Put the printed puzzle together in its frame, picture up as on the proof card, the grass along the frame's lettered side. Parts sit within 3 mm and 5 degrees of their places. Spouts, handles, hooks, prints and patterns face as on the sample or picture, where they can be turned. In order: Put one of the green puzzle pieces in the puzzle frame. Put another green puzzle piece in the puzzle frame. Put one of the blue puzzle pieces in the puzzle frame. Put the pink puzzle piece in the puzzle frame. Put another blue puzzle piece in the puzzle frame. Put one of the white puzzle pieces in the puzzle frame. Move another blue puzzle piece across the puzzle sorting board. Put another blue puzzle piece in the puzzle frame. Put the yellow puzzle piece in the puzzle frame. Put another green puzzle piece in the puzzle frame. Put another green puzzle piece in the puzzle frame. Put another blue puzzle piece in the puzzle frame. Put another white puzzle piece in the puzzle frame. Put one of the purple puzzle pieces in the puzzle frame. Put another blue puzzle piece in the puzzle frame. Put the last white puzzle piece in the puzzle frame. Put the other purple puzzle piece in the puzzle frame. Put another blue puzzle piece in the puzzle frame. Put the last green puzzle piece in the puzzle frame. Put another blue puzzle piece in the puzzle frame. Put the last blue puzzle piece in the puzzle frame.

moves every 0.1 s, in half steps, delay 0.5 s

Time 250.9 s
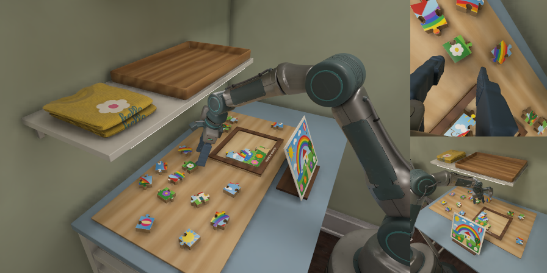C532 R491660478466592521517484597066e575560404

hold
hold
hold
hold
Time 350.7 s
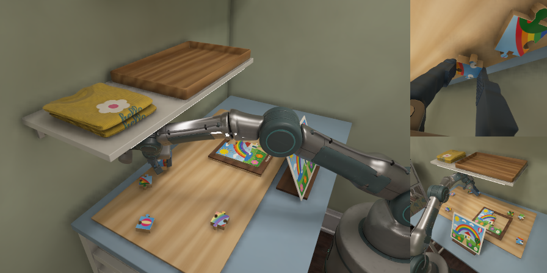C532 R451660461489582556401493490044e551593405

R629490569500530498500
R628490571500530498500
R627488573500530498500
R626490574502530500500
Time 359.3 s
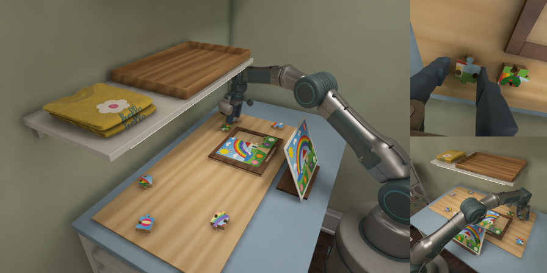C532 R530668549483598512441500419057e591589462

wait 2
R500496497500500500460
R500496497500500500460
R500498497500500500460
R502498496500500500490
R502496496500500500490
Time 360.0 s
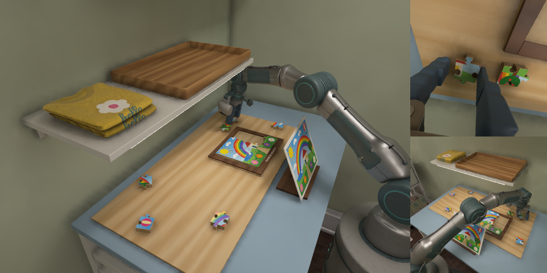C532 R530668548483598512441500419057e591589461

R500490497500500500490
R502480499
R502468499
R505462496500504500500
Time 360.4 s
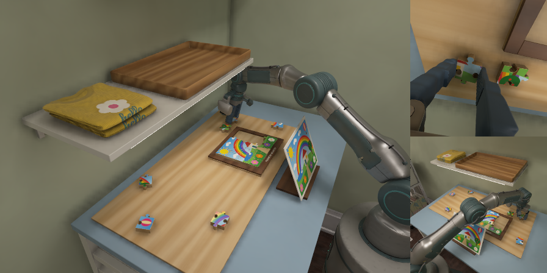C532 R530667548483598512441500419044e591589461

R519470489496520501500
R537484480491542502500
R551492471486564501500
R555492459483580500500
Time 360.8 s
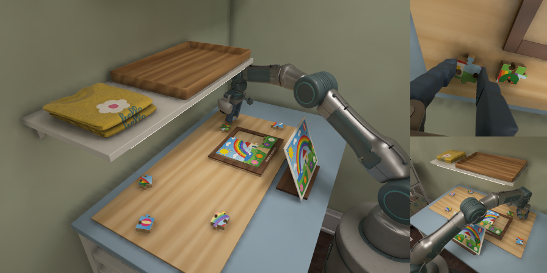C532 R530664549483598512441500419044e592588461

R554492453483586499500
R550492450483588498500
R548492449484590497500
R544492447485590493500
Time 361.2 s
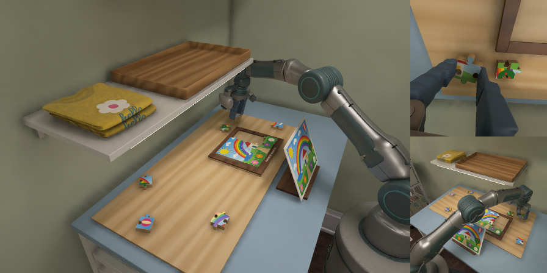C532 R538661544486599510417494445044e595581459

R543492447488588492500
R539494448489586492500
R534494448491586492500
R533494448493586490500
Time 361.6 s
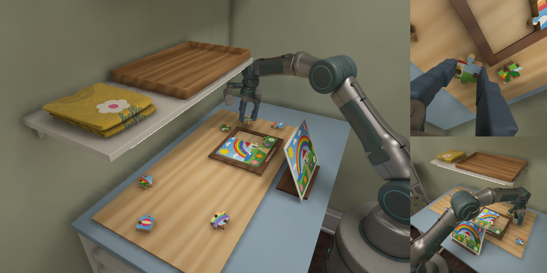C532 R547660536491599506400491498044e600571453

R529494448494586487500
R525494448495586489500
R520494450497584488500
R518494450499584486500
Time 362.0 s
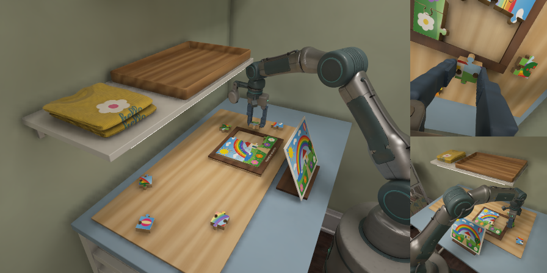C532 R555659524499600501423499564044e603564447

R513496452500584483500
R507498454501582482500
R500500458505578482500
R492502463506570483500
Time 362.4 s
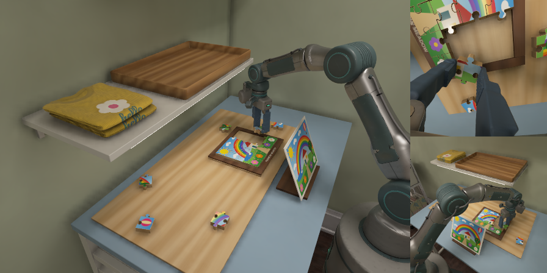C532 R560658515506600496467505594044e604560443

R487502472505552488500
R485502484503530492500
R490500494501514497500
hold
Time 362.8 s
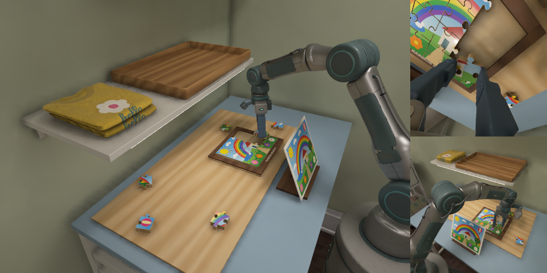C532 R561658506514599492525504597044e603558439

hold
hold
R501506497
R501512497
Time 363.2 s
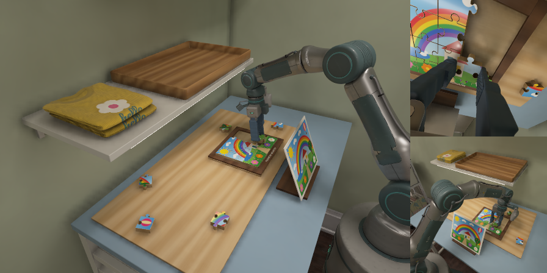C532 R559659502518598490550500587044e600559439

R501512497
R499504498
R499500498
R501498497
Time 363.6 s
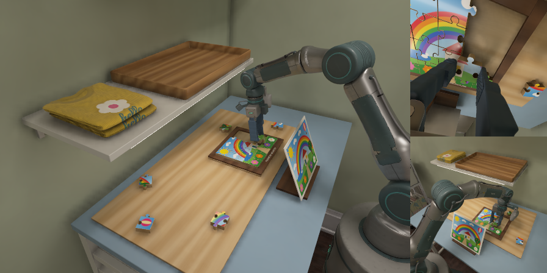C532 R559660502517598490550500587044e600559439

hold
R503498498
hold
R503498501
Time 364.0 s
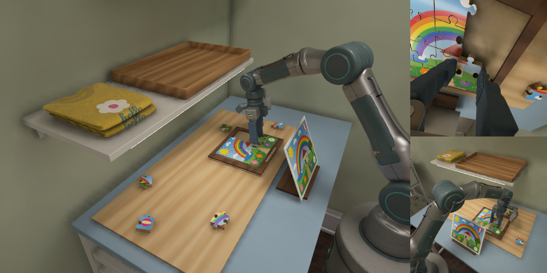C532 R558662502517598490550500587044e600560439

R500498500
R497498499
hold
R500498496
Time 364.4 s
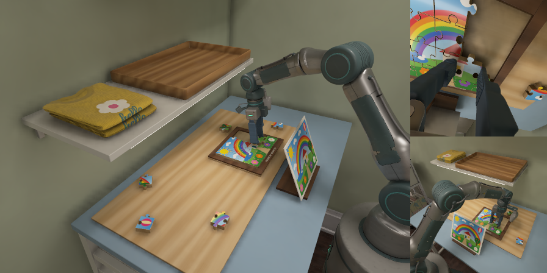C532 R559662502517598490550500587044e600559439

R501502497
R501506497
R502504499
hold
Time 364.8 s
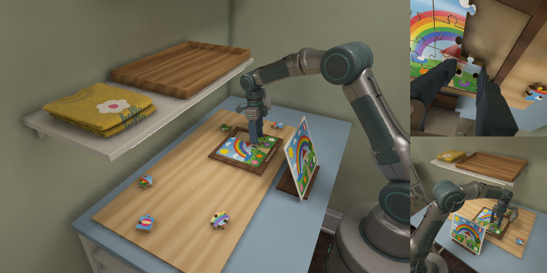C532 R558662502518598490550500587044e600560440

hold
hold
R501498497500500500513
hold
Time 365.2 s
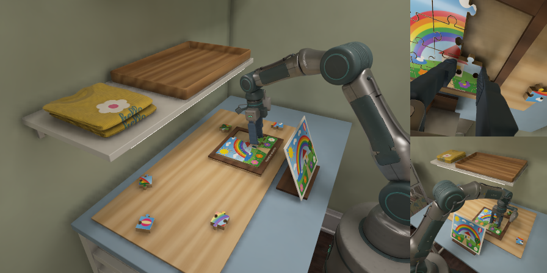C532 R558663502517598490550500587044e599560440

hold
hold
R502496499
R502484499
R500474496498498501500
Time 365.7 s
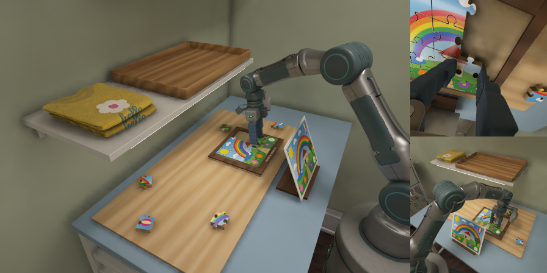C532 R558663502517598490550500587052e600560440

R487478468498488504500
R471488436495474507500
R452490401491458514500
R441488380489448518500
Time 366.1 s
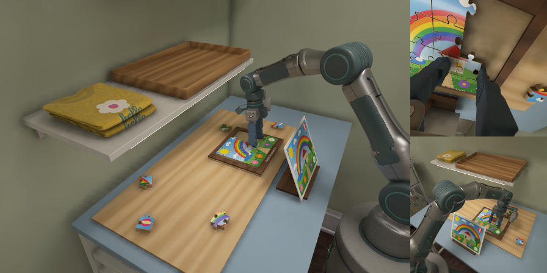C532 R559662502518598490550500587057e600560440

R437488367488444519500
R436488365488444519500
R435486365488444520500
R433486367488444520500
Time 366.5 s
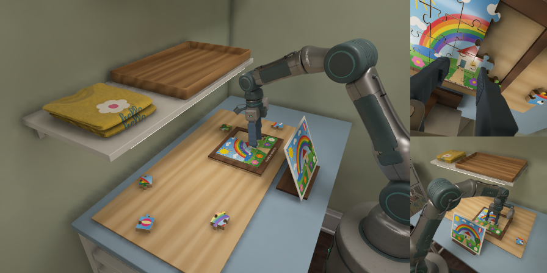C532 R553659491514598489534506594057e600555433

R433488366488444521500
R433490368490444523500
R435492366491442524500
R435494368492442525500
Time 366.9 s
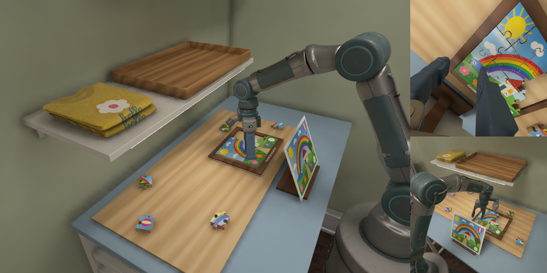C532 R539657464506599486493515599057e600549419

R432500368495444527500
R432504369495446525500
R436510372496448526500
R442516381498452524500
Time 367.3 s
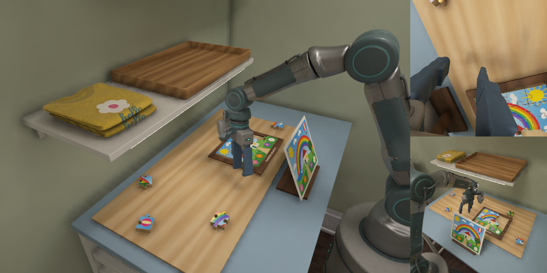C532 R523655433498598480447516583057e599546409

R458520414498464517500
R475516450498478511500
R489508481
hold
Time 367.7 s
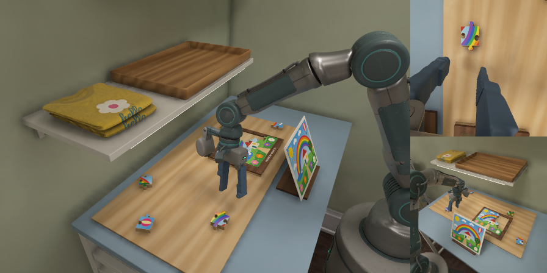C532 R510657406490597476418505557057e595546400

R502498499
hold
hold
hold
